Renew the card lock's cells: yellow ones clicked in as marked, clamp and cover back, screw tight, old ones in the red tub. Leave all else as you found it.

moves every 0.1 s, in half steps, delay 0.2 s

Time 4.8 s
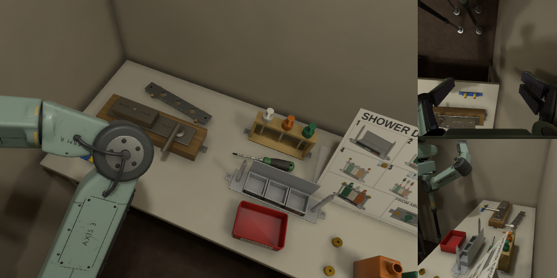C559 R383634297500600500405500532120e467605306

hold
B503497497
B512491488
B524481477
B534472466
B542465458
B546461454
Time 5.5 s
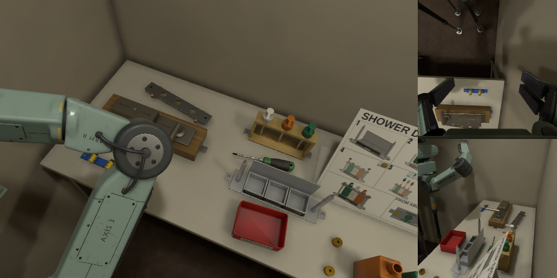C559 R399634304500600500407500537120e483605308

B547461454
B544463456
B538468461
B528476471
B517486482
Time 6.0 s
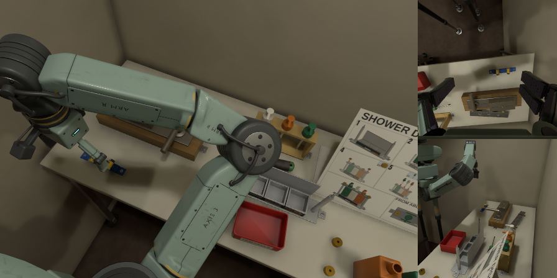C559 R446634320500600500414500552120e529605310

hold
hold
hold
hold
hold
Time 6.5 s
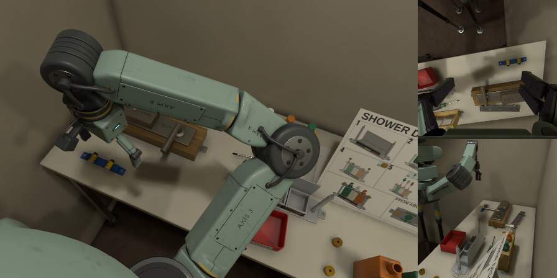C559 R454634321500600500416500554120e538605309

hold
hold
E504500
E524502
E555505
E589508
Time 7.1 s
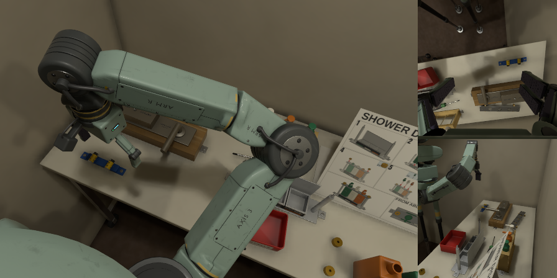C559 R454634322500600500416500554120e538605309

E611509
E615510
E597508
E564505
hold
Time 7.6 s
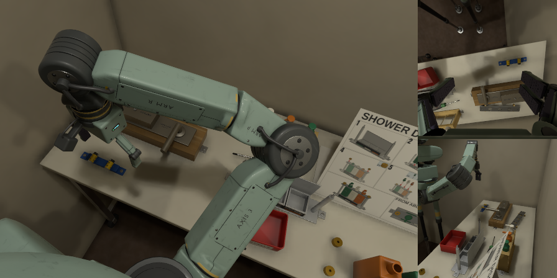C559 R454634322500600500416500554120e538605309

hold
hold
hold
hold
hold
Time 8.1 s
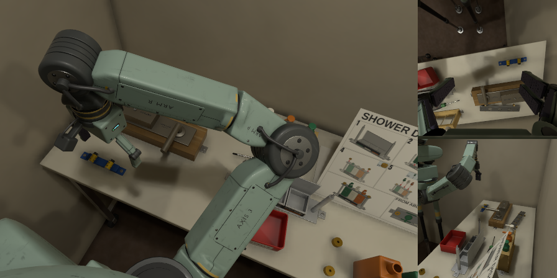C559 R454634322500600500416500554120e538605309

R531508506500520500460
R562518512500542498460
R583522515500560498460
R585524515499568496460
R581522515499574496460
R579520514499576496460
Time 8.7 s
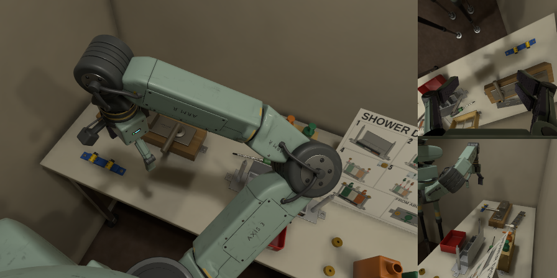C559 R469638324501600499443501582100e550606298

R572518512497576496460
R566518511497574496464
R564518512497576496500
R562516510497574496500
R560516510497574496500e519506459
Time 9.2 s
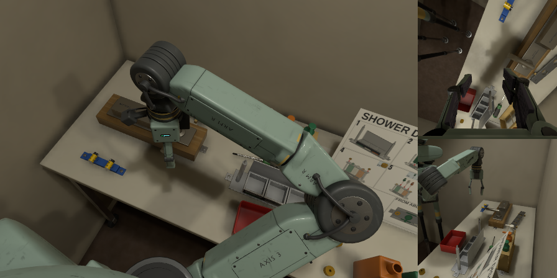C559 R488643327503600496508504600054e558604280

R560516510498576498500e520512465
R558516512498576498500
R556514511498574498500e513504464
R556516509496576499500e516518472
R556518511496576501500
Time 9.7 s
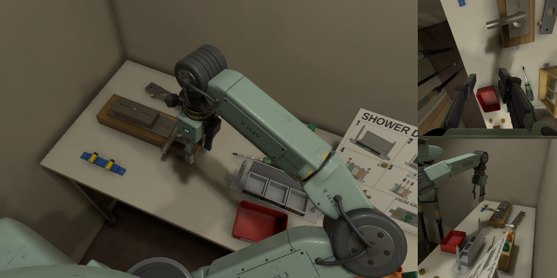C559 R503647330500600492569506572046e562605269

R556516511498576500500
R554514509498574500500e514516470
R554514511498574500500e515520474
R556516513498574502500e508508469
R558514510498576502500e503498461
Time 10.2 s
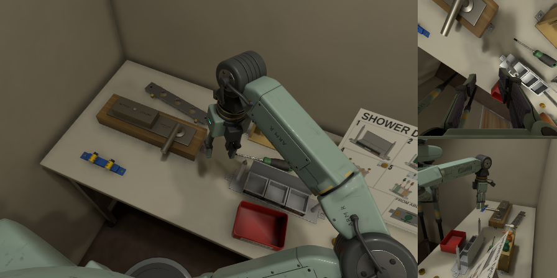C559 R518652333493599491599508512046e566608261

R556514511498576502500e512518470
R556516511498576502500e511520476
R558518512498576502500
R562518512500574502500e506512469
R564518512500576502500e511524474
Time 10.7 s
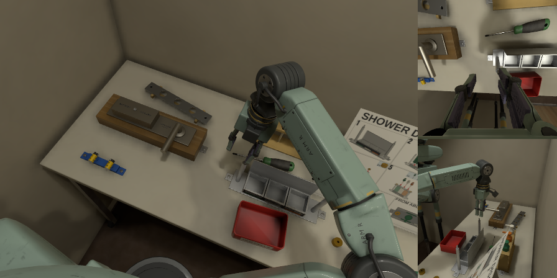C559 R532656336486599496584510447046e568611253

R566522513500576502500e508520473
R566522513500576502500
R573522514502578502500e504514473
R575522516502574502500e509526481
R587528517502576502500e508522481
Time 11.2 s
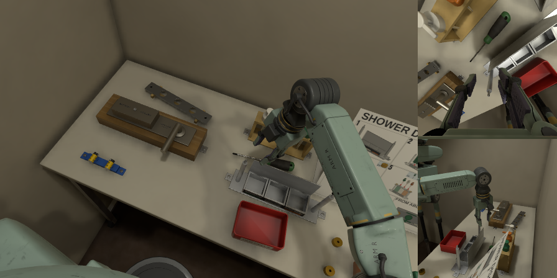C559 R550661339485599507531512406046e569615246

R591534518502574502500e504512483
R575554514504556499500
R550572511502534500500
R523570509502516500500
R505552507
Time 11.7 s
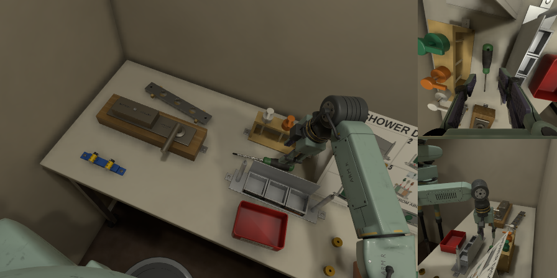C559 R569673343489598516477513404046e571621243

R497530504
R496518503
R498510502
R498506500
R500504500
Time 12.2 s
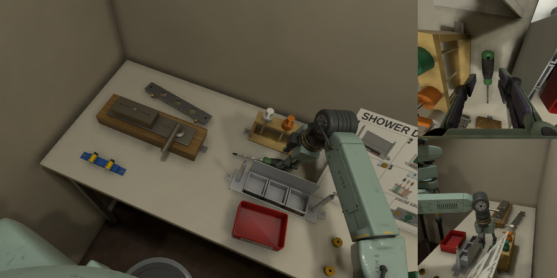C559 R570681344490598517475514404046e572624243

R500502500
hold
hold
hold
R496518503
R493538507
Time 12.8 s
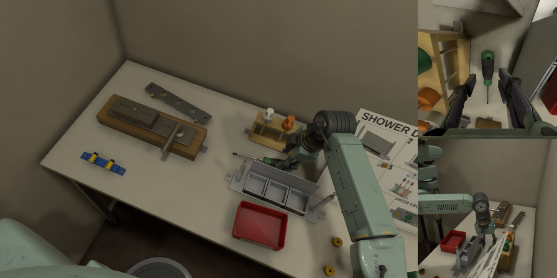C559 R570682344490598517475514404046e572624243

R491550509
R493550507500502500500
R495542505
R497532504
R499518504
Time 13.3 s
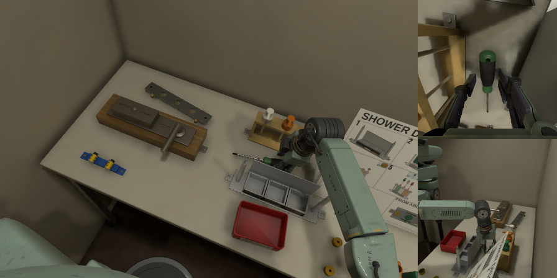C559 R568693346490598517474514404046e574629245

hold
hold
R500502500500500500460
R500502500500500500460
R500502502500500500460
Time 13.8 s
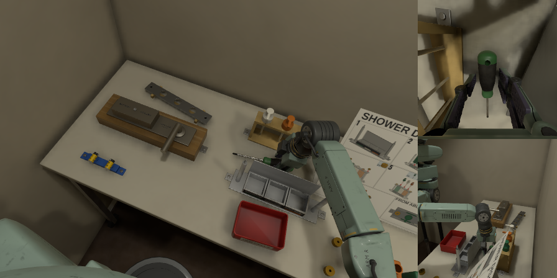C559 R568695346490598517474514404045e574630245

R500502502500500500460
hold
hold
hold
hold
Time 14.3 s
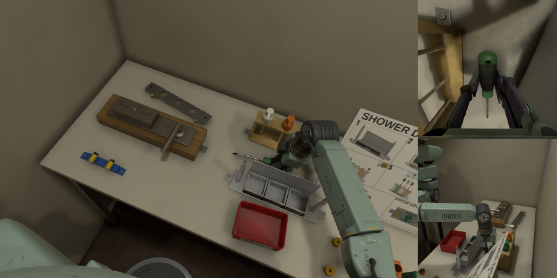C559 R568695346490598517474514404031e574630246

hold
hold
R498472500500498500500
R488444504500494500500
R455424512500480500500
R418424521500460500500
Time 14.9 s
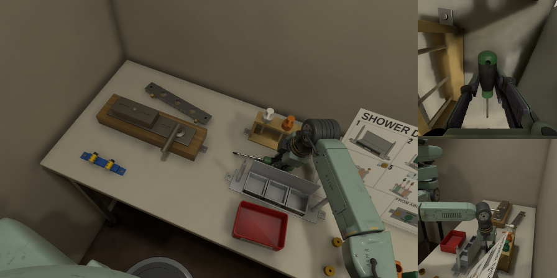C559 R567690346490598517476514404031e573627246

R393428529500442500500
R389436529500430502500
R393442529500424502500e492496574
R401448527500424500500e490498574
R406450525503424494500e484490573
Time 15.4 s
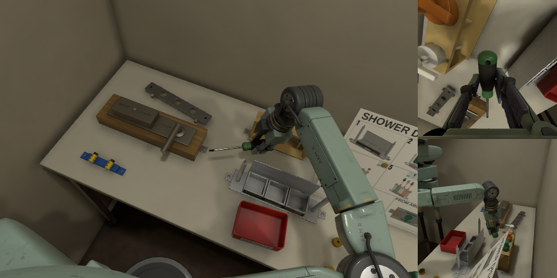C559 R542672353483598510526514405031e571621259

R412452524508426485500
R414452524517428479500
R417454525525430476500
R418454523531436476500
R419454525537438477500
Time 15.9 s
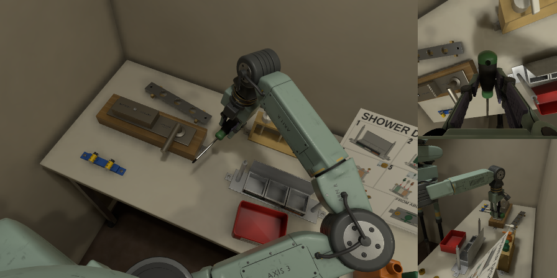C559 R519660360492599511581513443031e566616274

R419454525544442482500
R415452528550444485500
R411450528555448489500
R407448529560454494500e508524503
R399448532564468497500e506522511
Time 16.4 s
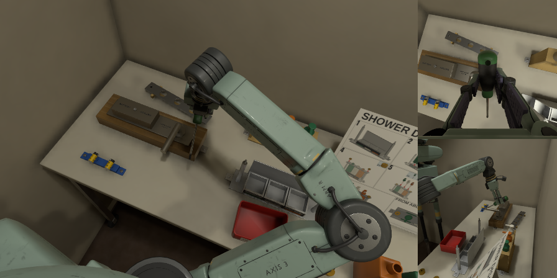C559 R497647367495588547600508496031e564614277

R392446535571482501500e495508523
R380450536575494504500e476492548
R376458537572500507500e459494582
R378464535563502506500e441518619
R389470529551502505500e431524620
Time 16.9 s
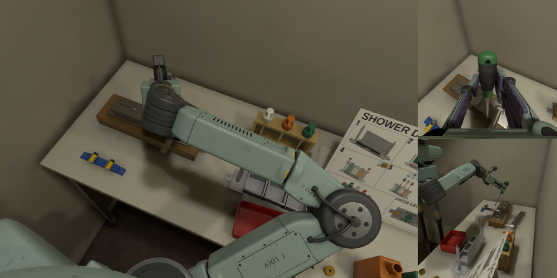C559 R469635376487546588599501514031e560614287

R422490521533502506500e441516587
R455506512519502504500
R481516507
R492518503
R498512502
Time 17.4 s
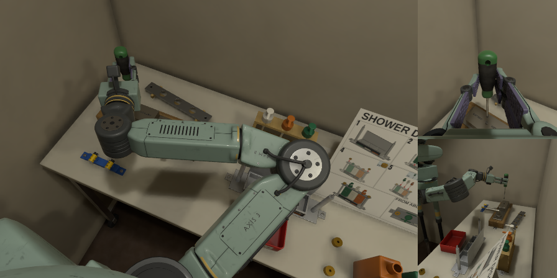C559 R451633380487520597599500513031e548618307

R500506500500500500500
hold
hold
hold
R502512498
R502524498
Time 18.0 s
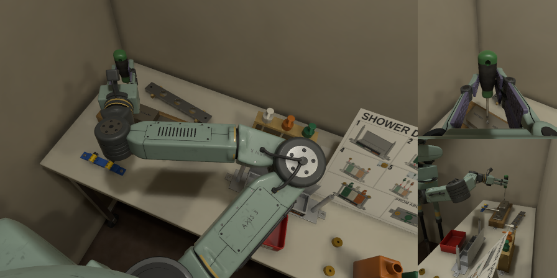C559 R451634380487520597599500513031e548619308

R502528498
R502526500
R500520502
R501516504e498504502
R499514504e496502503
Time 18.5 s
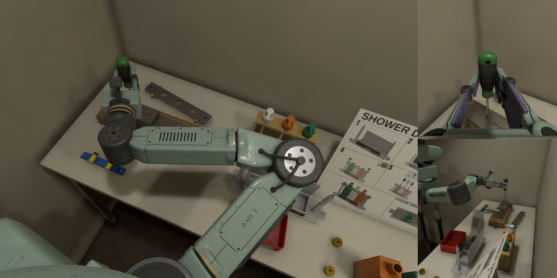C559 R451640380487520597599500513031e548622309

R499514504e500502502
R501508504
hold
hold
hold
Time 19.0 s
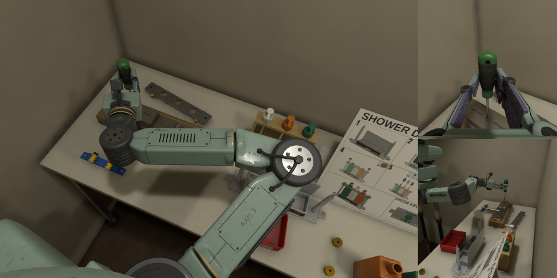C559 R451642381487519597599500513031e548623309

R501506504484500498506
R501506504469500494500
R502506502457500492500
R502506500455502492500
R502504500451500493500e482494515
R500506500449500493500e475508528
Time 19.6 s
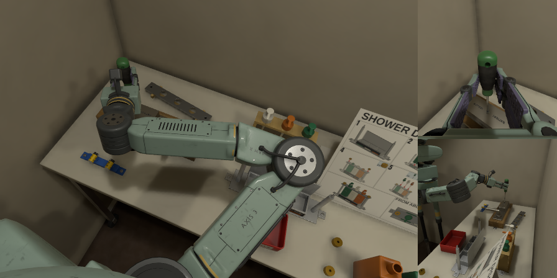C559 R451642382488540591599500513032e546616308

R500508502447500493500
R500508502445500493500
R500510502442500492500
R500510502442500492500
R500510502444498491500
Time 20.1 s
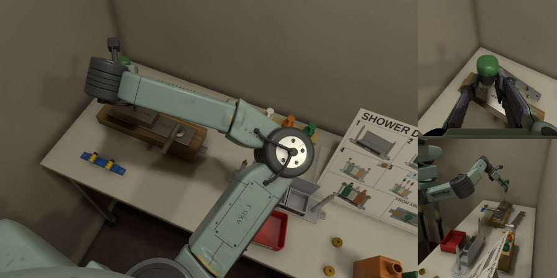C559 R451641382492577564599501512031e538614315

R501510504447498493500
R498512502449500493500
R498512502451500493500
R501514504455500492500
R501514504461500493500
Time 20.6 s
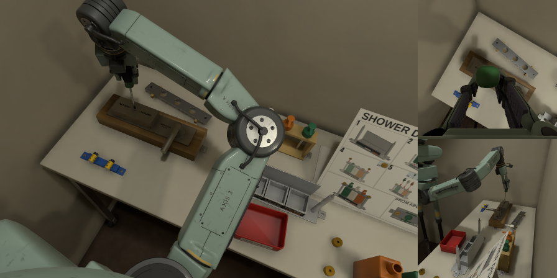C559 R451640383496597523599501512031e522612323

R500514502473500496500
hold
hold
hold
R500514500498498498490
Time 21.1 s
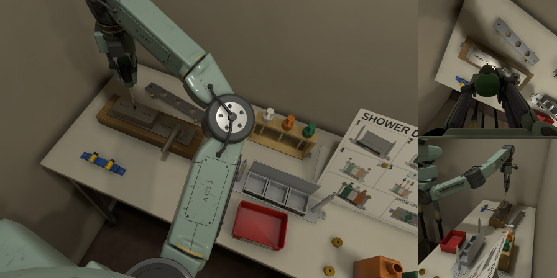C559 R451640383499600501599500512031e514612327

hold
hold
hold
hold
hold
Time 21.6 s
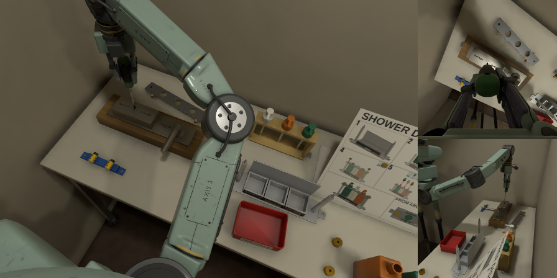C559 R451640383500600501599500513030e514612327

R500510502498474498500
R501506504498446498500
R500506502498418500500
R500506500500400500500
R500506500500390500500
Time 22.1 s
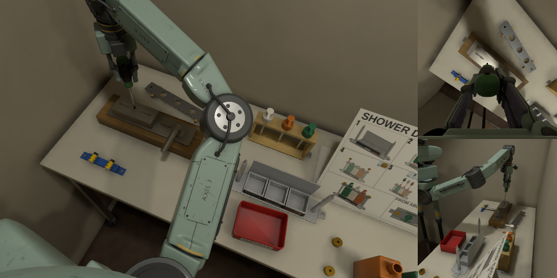C559 R451640384500600500590500544030e513613328

R500506502500390500500e502494498
R500506502500388500500
R500506500500386500500
R500504500500388500500e500506502
R500504500500388500500e501492496
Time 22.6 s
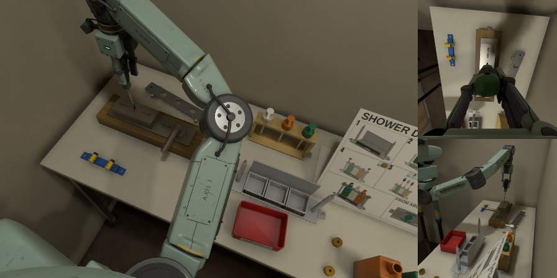C559 R451640383500600500512500599030e513614328

R500504500500388500500
R500504500500388500500
R500504500500392500500e501508504
R500504500500388500500e503492496
R500504500500390500500
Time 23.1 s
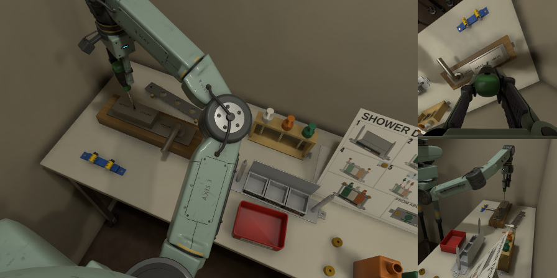C559 R451640383500600500424500565030e513614328

R500504500500390500500
R500504502500390500500e501508504
R500504500500390500500e503494496
R500504500500408500500
R500504500500426500500
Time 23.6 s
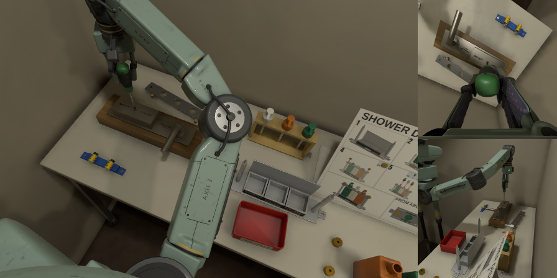C559 R451640383500600500404500473030e513613328

R500504502500458500500
hold
hold
hold
R500496500
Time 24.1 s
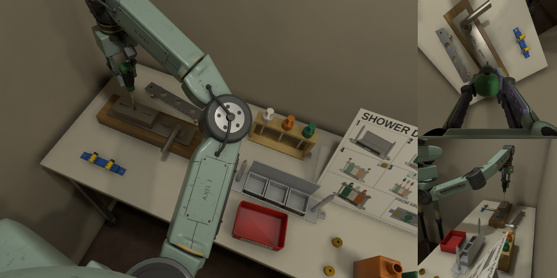C559 R451640383500600500419500442030e513614328

R500490500500504500500
R500488500500526500500
R500492500500554500500
R500496500500582500500
R500498500500600500500
R500500500500608500500
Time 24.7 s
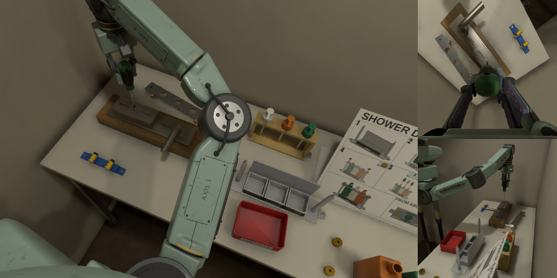C559 R451638383500600500406500465030e512611327

R500500500500610500500
R500500500500610500500
R500500500500610500500
R500498500500608500500
R500498500500610500500
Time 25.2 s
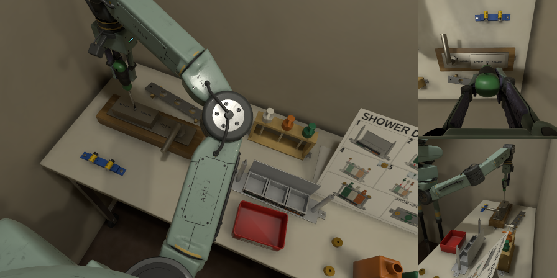C559 R451638383500600500418500558030e513607325

R500498500500612500500e498472484
R500500500500612500500e499484492
R500500500500612500500e502496498
R500500500500612500500
R500500502500610500500e500502500
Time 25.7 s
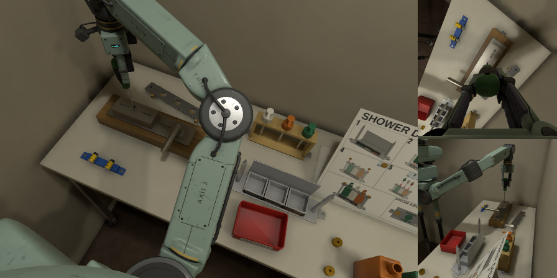C559 R451638383500600500503500600030e512603323

R500498500500612500500
R500500500500612500500e502500500
R502500500500612500500e502504502
R500500500500612500500
R502500500500612500500e501506504
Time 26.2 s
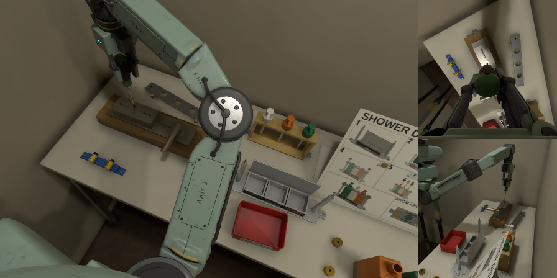C559 R451638384500600500585500552030e512603323

R500498500500612500500
R500500500500610500500e500498500
R500500500500612498500e500502500
R500500498500608500500
R500500498500594500500e499494496
